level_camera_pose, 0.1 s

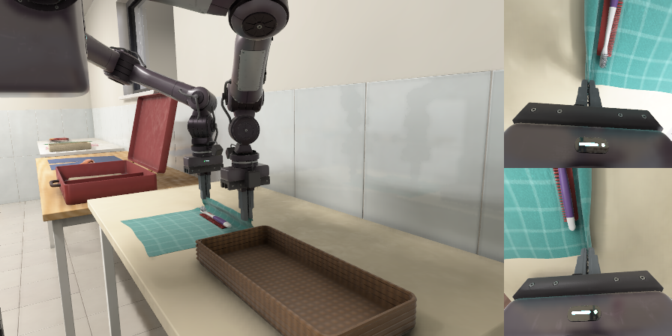R -20 257 854, 0 100 1, 86 -1 50, 2. L -150 256 1076, 0 100 0, -86 0 -51, 2. Base. Camera 302, 0 16 99, 100 3 0
R495564464500600501586499550002 L463564519500600500414500449002 B500500500

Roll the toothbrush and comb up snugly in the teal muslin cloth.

R489565460500600500586500550000 L457565516500600500414500449000
